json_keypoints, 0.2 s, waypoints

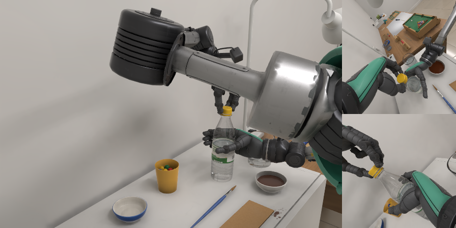R 522 302 116, -18 98 -2, 98 18 1, 84, tips 15 -3 124, 21 96 125, 4 96 125, -12 97 122, -28 104 102. L 528 269 217, 0 0 -100, -66 76 0, 22, tips 13 -26 124, 25 -64 125, 6 -63 125, -10 -43 56, -22 -42 51. Camera -345 477 548, 93 -6 -36, -7 -100 -2
{"right": {"points": [543.4, 183.9, 118.8, 471.1, 292.8, 115.6, 573.6, 311.2, 116.8], "thumb": [15.1, -3.1, 124.1], "index": [20.7, 96.4, 125.0], "middle": [3.7, 95.8, 125.3], "ring": [-12.1, 96.5, 122.0], "little": [-28.1, 104.3, 102.3]}, "left": {"points": [527.7, 269.5, 337.2, 513.9, 285.1, 217.1, 541.7, 253.0, 217.3], "thumb": [12.9, -26.4, 123.9], "index": [24.5, -64.4, 125.5], "middle": [6.3, -63.2, 125.1], "ring": [-10.3, -43.3, 55.8], "little": [-22.1, -41.8, 50.6]}}

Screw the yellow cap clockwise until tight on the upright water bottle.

{"right": {"points": [544.9, 175.8, 122.8, 472.3, 284.7, 118.6, 575.3, 303.1, 120.0], "thumb": [15.0, -3.3, 124.1], "index": [20.6, 96.2, 124.9], "middle": [3.8, 95.8, 125.2], "ring": [-12.1, 96.7, 122.0], "little": [-27.8, 98.0, 105.4]}, "left": {"points": [527.2, 269.5, 337.4, 519.2, 278.8, 217.3, 536.4, 258.9, 217.5], "thumb": [18.1, -51.4, 115.9], "index": [21.7, -49.9, 120.3], "middle": [6.2, -54.3, 121.2], "ring": [-10.4, -43.5, 55.6], "little": [-21.3, -40.8, 51.5]}}
